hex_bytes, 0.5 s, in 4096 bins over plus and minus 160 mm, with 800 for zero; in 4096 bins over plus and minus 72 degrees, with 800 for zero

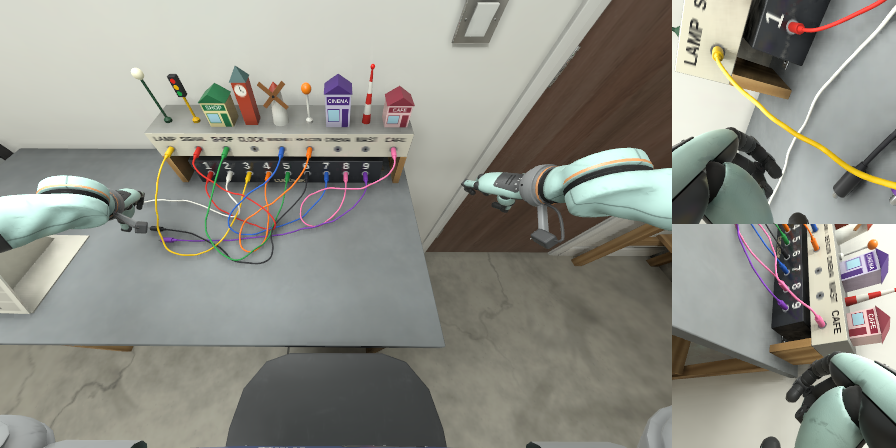R 316 374 311, 30 90 31, -72 0 70, 23, tips 13 15 90, 13 64 91, 5 37 62. L -488 446 316, -41 91 -4, 10 0 -100, 23, tips 14 -15 91, 13 -63 91, 5 -37 62. Base. Head 0 46. Camera 502, 0 83 55, 100 0 0

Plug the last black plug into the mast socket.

800800800800800800B818008008008008008008008008008F581D8A787F8008FBCF57FD7C680980183F80D800800800800800800800800
